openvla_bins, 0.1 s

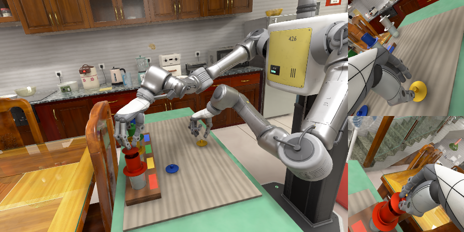R -139 88 604, -5 97 24, -76 12 -64, 4, tips 17 40 134, 26 62 135, 7 59 135, -11 47 61. L 127 85 886, 6 92 40, 86 16 -48, 27, tips 15 -29 134, 25 -72 136, 7 -72 135, -11 -43 71. Base. Camera 485, -11 -92 -37

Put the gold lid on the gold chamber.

128 128 128 128 128 128 0 128 128 128 128 128 128 128 128 128 128 128 128 128 129 129 128 128 128 63 128 126 128 128 130 128 128 129 128 128 128 128 128 128 128
